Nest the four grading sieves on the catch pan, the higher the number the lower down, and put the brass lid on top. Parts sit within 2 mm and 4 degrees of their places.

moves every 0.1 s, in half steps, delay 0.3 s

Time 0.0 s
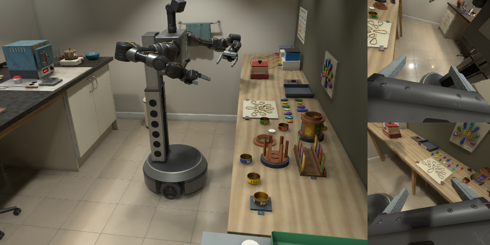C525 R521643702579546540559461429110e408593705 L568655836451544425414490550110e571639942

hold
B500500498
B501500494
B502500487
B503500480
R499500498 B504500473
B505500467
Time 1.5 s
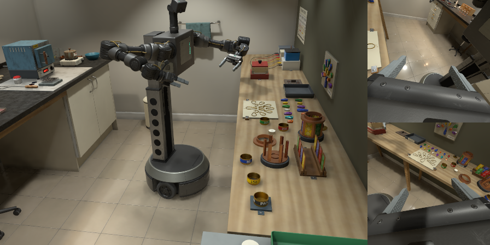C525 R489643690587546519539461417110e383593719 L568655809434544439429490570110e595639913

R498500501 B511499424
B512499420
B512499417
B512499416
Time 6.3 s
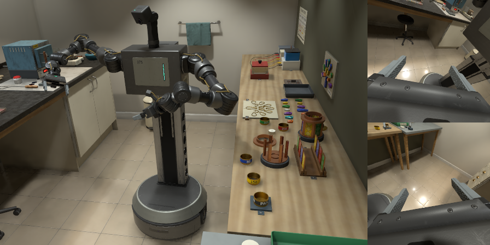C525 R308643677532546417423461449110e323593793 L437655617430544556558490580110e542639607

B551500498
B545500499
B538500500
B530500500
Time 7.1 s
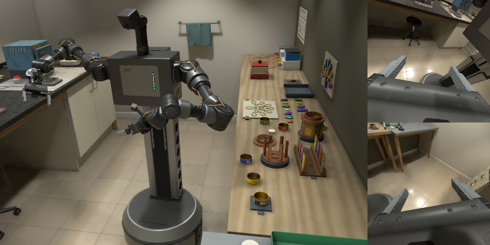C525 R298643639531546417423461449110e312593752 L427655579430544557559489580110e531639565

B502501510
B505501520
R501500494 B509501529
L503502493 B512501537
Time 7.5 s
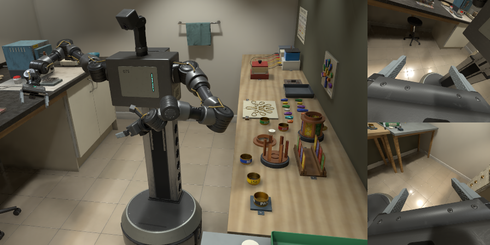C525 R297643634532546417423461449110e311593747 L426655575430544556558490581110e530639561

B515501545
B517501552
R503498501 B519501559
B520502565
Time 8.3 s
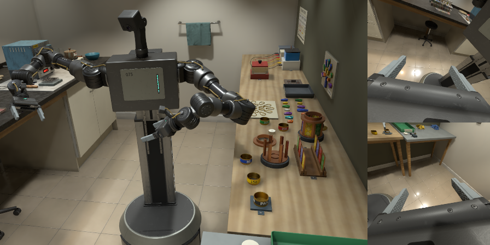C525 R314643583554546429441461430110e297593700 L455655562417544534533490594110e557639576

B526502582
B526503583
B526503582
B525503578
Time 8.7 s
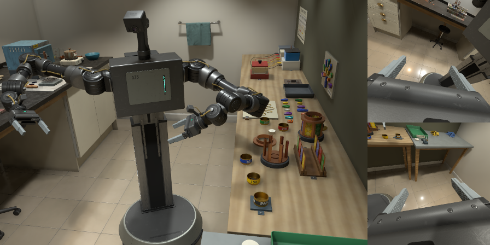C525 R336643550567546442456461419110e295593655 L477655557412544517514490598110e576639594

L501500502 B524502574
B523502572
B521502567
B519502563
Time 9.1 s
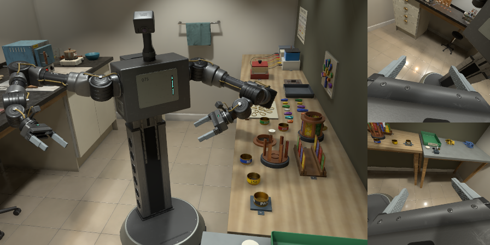C525 R374643513580546462480461410110e304593609 L508655559411544492486490599110e592639619

B517502555
B515502548
B512502539
R497500502 L497498499 B509501531
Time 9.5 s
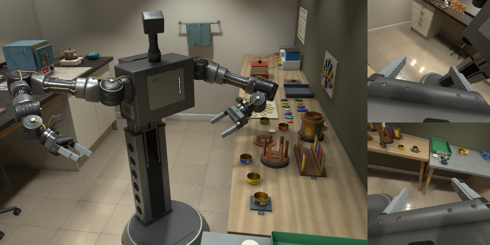C525 R406643494586546478498461408110e320593573 L529655566414544475468490594110e600639641

B507501524
R497498502 B504501515
R496498501 L497500499
hold
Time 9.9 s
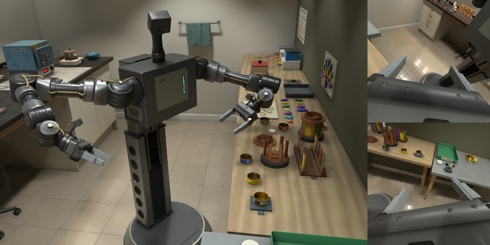C525 R426643487588546488508461408110e333593553 L540655571417544466458490590110e602639655

hold
hold
hold
hold
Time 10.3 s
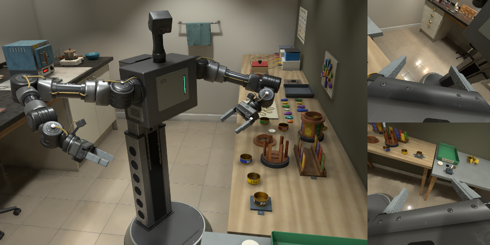C525 R428643486588546489509461408110e335593550 L541655571418544465456490589110e602639657

hold
hold
L507504503502494499500 B500500500
L516510509504486499500
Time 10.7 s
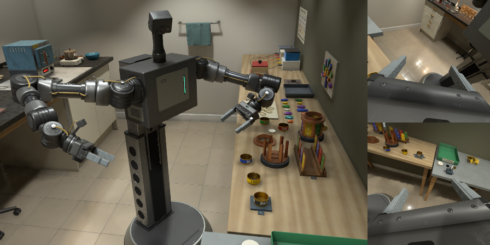C525 R429643486588546489509461408110e336593550 L541655572418544464456490589110e602639658

L527516515508476497500
L535518520511468495500
L541518521511464495500
L542520523512464497500
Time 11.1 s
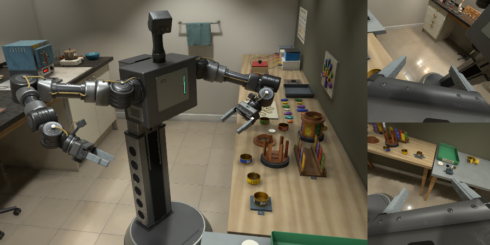C525 R428643485588546489509461408110e336593550 L543656573420545460450488586110e602640660

L545520523514464495500
L546518525513464494500
L546516525513462494500
L547516526513462494500
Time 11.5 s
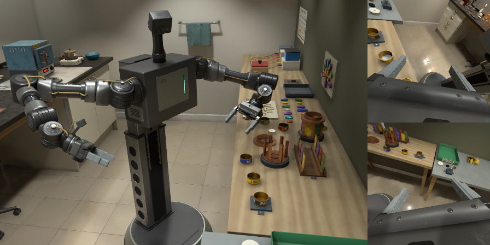C525 R428643486588546489509461408110e336593550 L551660577433552446431483570110e603641672

L547516526512464497500
L547516526511464495500
L547516526513464494500
L547516526513462494500
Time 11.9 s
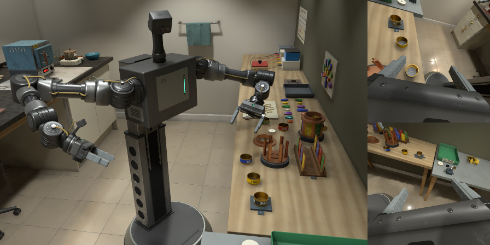C525 R428643486588546489509461408110e336593550 L561663582451559436414481548110e602640683

L547516526514462495500
L545518527514464495500
L545520527513464494500
L545524527513464494500
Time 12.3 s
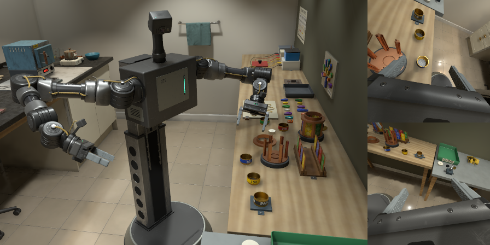C525 R428643486588546489509461408110e336593550 L570666587470566431405481523110e602637692

L543526529511462495500
L543528529513462494500
L541530528514464495500
L541532525514464495500e506486491
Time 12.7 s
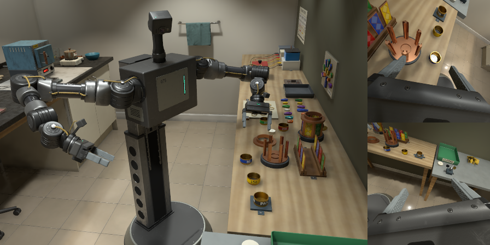C525 R428643486588546489509461408110e336593550 L579671593490573433401484497110e601635696

L538534525514462495500e510478486
L537536526513462494500e510478479
L534538525513464494500e510480472
L533538524513464494500e511482463
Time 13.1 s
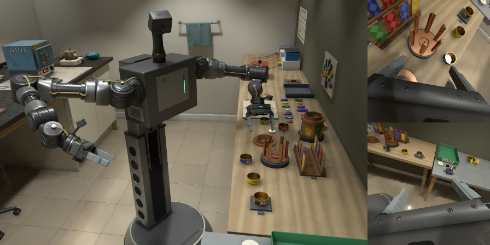C525 R428643486588546489509461408110e336593550 L588677598509579439405488470110e602634696

L530536523512466497500e509480460
L525534519512468497500e513484458
L520526515509476496500e510484464
L513516508505486497500e505488475
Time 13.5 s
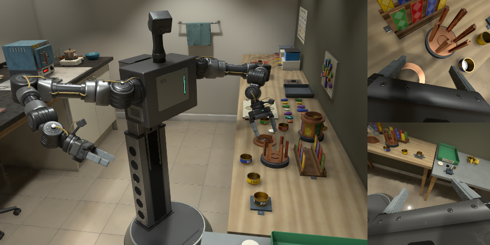C525 R428643486588546489509461408110e336593550 L594684603527583451416495446110e604630691

L506506506e502488489
L501500502500498500500e499496496
Le499500498
hold
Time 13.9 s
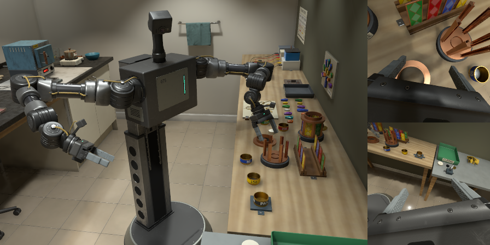C525 R428643486588546489509461408110e336593550 L598689605534585459424500435110e605627685

hold
hold
L506496508499494498500
L514490517499486498500e501480497
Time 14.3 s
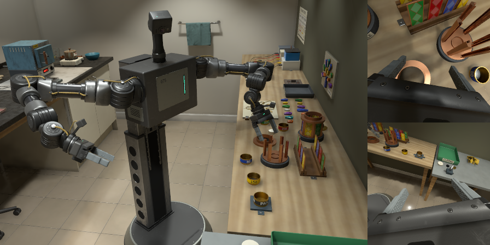C525 R428643486588546489509461408110e336593550 L598689606535585460425500434110e605626685

L523486528499476496500e506468494
L532486534498470494500e506452491
L537492540497466495500e503450498
L537498545497464495500e504450495
L537502545497464495500e503454491
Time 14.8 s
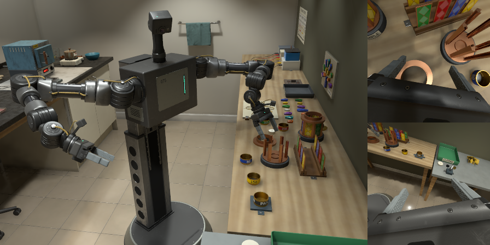C525 R428643486588546489509461408110e336593550 L601687609539584462431500428110e606623684

L536508543498464494500e503462479
Re500500500 L535514541498466494500e502470477
L530518538498468494500e501478473
L525518529498474497500e503486476
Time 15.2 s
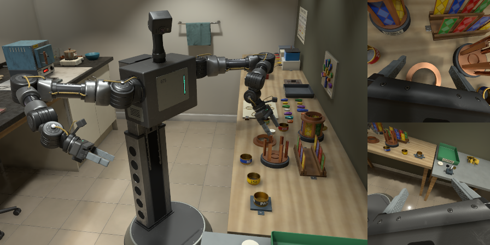C525 R428643486588546489509461408110e336593550 L608687617551581471450500413110e606613683

L517508518498482497500e501486480
L508506512
hold
hold
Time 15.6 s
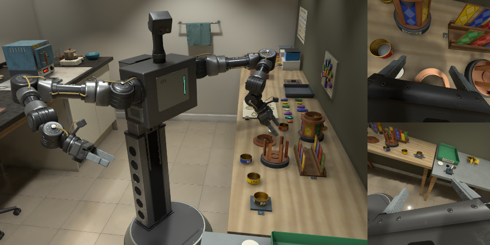C525 R428643486588546489509461408110e336593550 L614690624559579482470500405110e607609679

hold
L497494521501504502475e498484526
L492486549502510503500e491488576
L487482581502516503500e470504645
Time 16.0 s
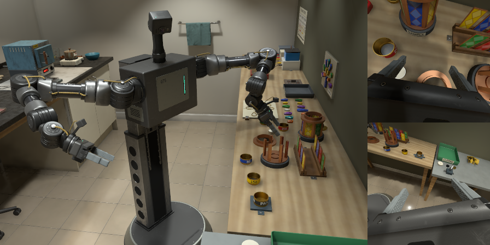C525 R428643486588546489509461408110e336593550 L615691626560578483474500404110e607608678

Re500502500 L484486602502522506500e446524696
L483490615502524506500e414530722
L481496614502524506500
L482494613501524504500
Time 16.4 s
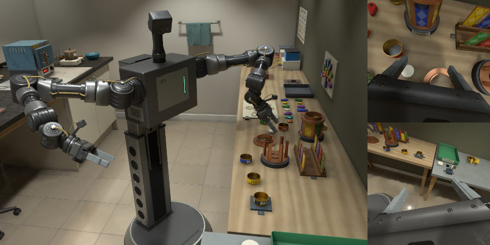C525 R428643485588546490509461408110e336593550 L614689634557580481468501405094e605607692

L482500613503524505500
L484504612503524505500
L485508607503522505500e350542603
L488512590502518503500
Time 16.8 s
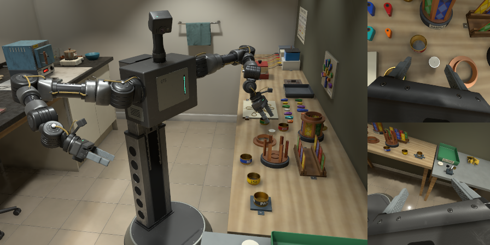C525 R429642486588546489509461408110e336593550 L610687657550582474453500412085e583614735

L492514563502514503500
L496510534501508502500
hold
hold
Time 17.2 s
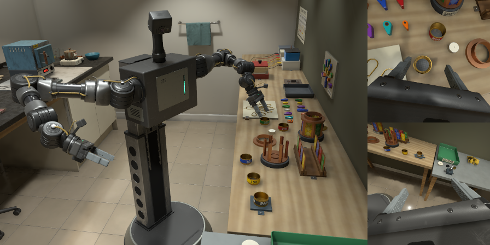C525 R428643486588546489509461409110e336593550 L607688678544584468441500419085e554622756

hold
hold
L509524492
L518548483
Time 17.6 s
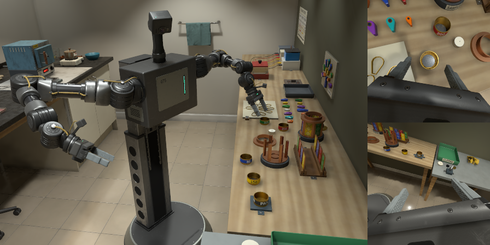C525 R428643486588546489509461408110e336593550 L607690682542585467438500422085e549623759

L520558479
L519552482
L512532489500500500500
hold
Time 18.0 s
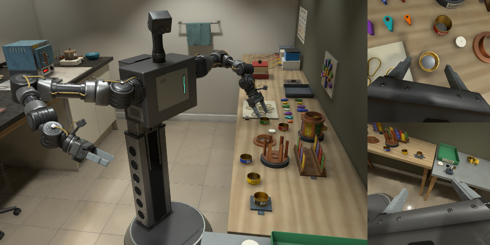C525 R428643486588546489509461408110e336593550 L608694680542585467438500422085e552623757

hold
hold
hold
L500500500500500500461
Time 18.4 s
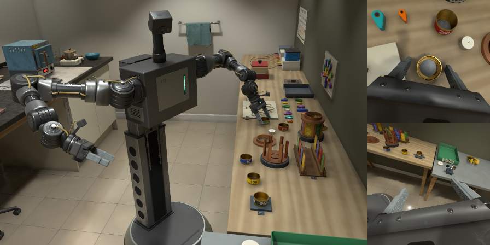C525 R429643486588546489509461408110e336593550 L611701678542585467438500422085e557623755

hold
hold
hold
hold
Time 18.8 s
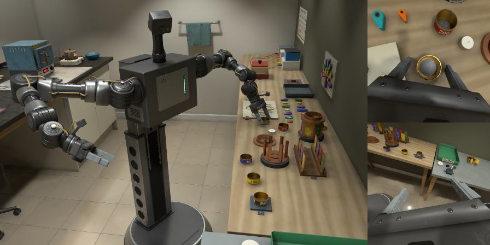C525 R429643486588546489509461408110e336593550 L611701678542585467438500422085e557623755

hold
L501488497e498504501
L500468493e502498499
L499444474500502500500e519490492
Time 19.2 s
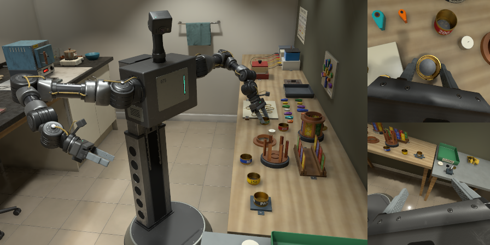C525 R428643486588546489509461408110e336593550 L611701678542585467438500422055e557623755

L497428446501504502500e553480474
L497424420501508502500
L496432404500510500500
L493442394500512500500
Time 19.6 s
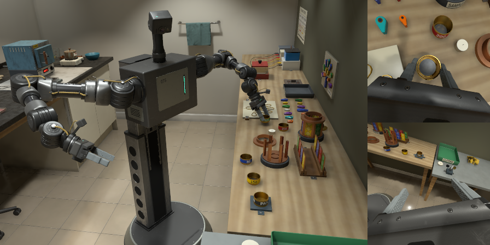C525 R428643486588546489509461409110e336593550 L611695676542585467438500422055e557622755

L491452390500512500500
L488456385500512500500
L486462386500510500500
L484468383500512500500e581446378
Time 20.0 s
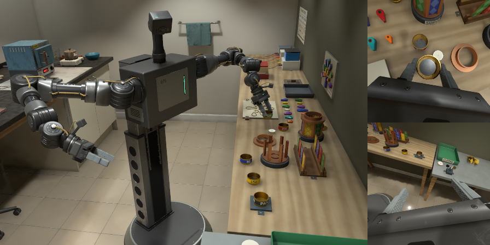C525 R429643486588546489509461408110e336593550 L610682658539585465433500426055e575616743

L482472384500512500500
L481474385500512500500
L478478385500512500500
L478480385500512500500
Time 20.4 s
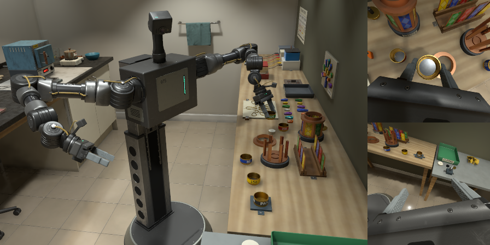C525 R429643486588546489509461408110e336593550 L607674635536585462427500431055e593607721

L475482384498510501500e524464375
L473484385498510501500
L472486386499512498500
L469490383500512500500
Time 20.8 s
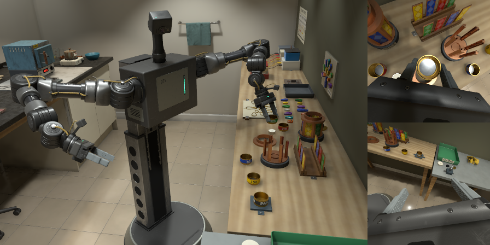C525 R428643486588546489509461408110e336593550 L603669612533585459422501438055e603598695

L468492384500512500500
L466494385498512501500e486486389
L464496386497512499500e482494394
L463498388499512498500e477498395
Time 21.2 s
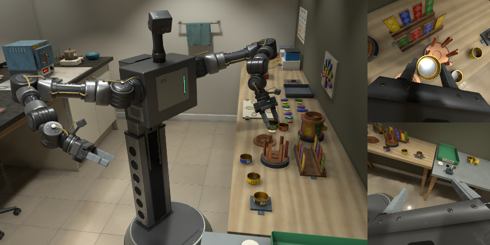C525 R428643486588546489509461408110e336593550 L597667589530585457417500444055e605593670

L461502389500512500500e472506394
L461504389498510501500e466506400
L459508390498510501500e462508405
L455512390499512498500
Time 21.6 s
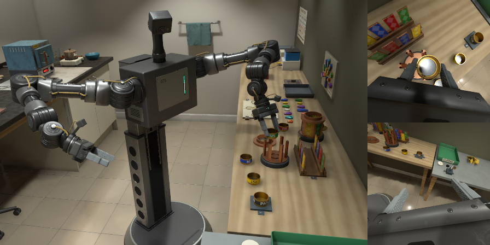C525 R428643486588546489509461408110e336593550 L591666568526585455414500450055e602592648

L455516390499512498500
L452522393499512498500
L451526395498512501500
L451532395497512499500
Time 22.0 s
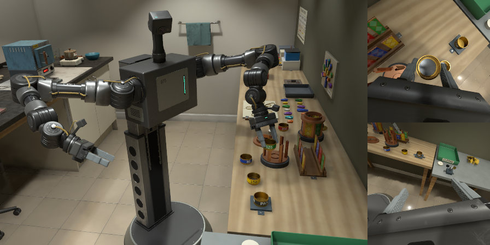C525 R429643486588546489509461408110e336593550 L583667546523585453410500456055e594593628

L452542400499510498500
L455552408499510498500
L459560417500510500500
L468560435498508501500
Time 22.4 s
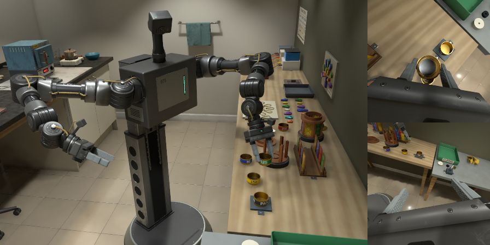C525 R428643486588546489509461408110e336593550 L572673521518585451406500465055e583599610

L483552456
L494536477
L500520493
L503508501
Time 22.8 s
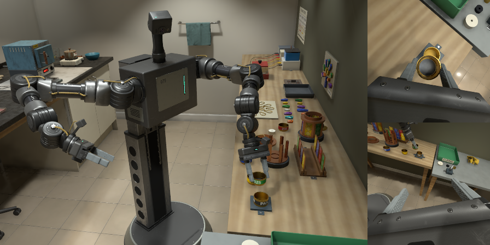C525 R428643485588546489509461408110e336593550 L563684504515585450404500471055e570608596

L501502502
hold
hold
L502500499
